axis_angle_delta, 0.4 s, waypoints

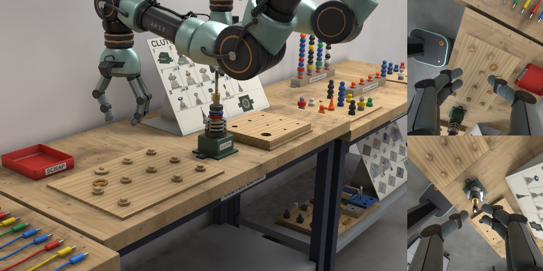R 547 -187 233, 1 0 -100, 77 -64 1, 23, tips 0 -21 145, 12 19 147, -12 19 146. L 554 183 196, 0 0 -100, 97 24 0, 45, tips 0 32 146, 12 -30 146, -12 -30 146. Base. Camera -254 1081 567, 53 -79 -33, -83 -56 1

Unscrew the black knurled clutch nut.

right position: 0.1 -0.2 -1.0; rotation: -0.01 0.03 1.00 20.3; gripper: 2.3; thumb: 0.0 0.0 0.0; index: 0.0 0.0 0.0; middle: 0.0 0.0 0.0
left position: 0.0 0.0 0.0; gripper: 4.5; thumb: 0.0 0.1 0.0; index: 0.0 0.0 0.0; middle: 0.0 0.0 0.0
base: 0.1 0.0 0.0
